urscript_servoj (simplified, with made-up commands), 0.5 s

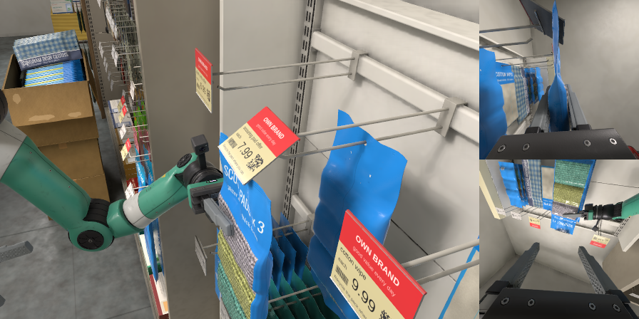R joints -57 -5 122 1 -7 -1, 249 186 1321, 51 78 36, -84 54 0, 80. L joints 63 25 102 -84 70 -56, 393 466 1379, 93 -24 28, -25 -97 0, 24. Torso joints 462. Base. Camera 722 221 1752, -68 50 -54, 58 82 3
right: servoj([-0.9959, -0.0811, 2.1378, 0.0105, -0.1153, -0.0128])
right: rq_move(0)
left: servoj([1.0947, 0.4322, 1.7863, -1.4742, 1.2232, -0.9734])
left: rq_move(178)
set_torso([0.462])
set_base([0.000, 0.000, 0.0000])

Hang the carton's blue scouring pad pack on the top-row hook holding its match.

left: servoj([1.1240, 0.4899, 1.6024, -1.4200, 1.2621, -1.1022])
left: rq_move(186)
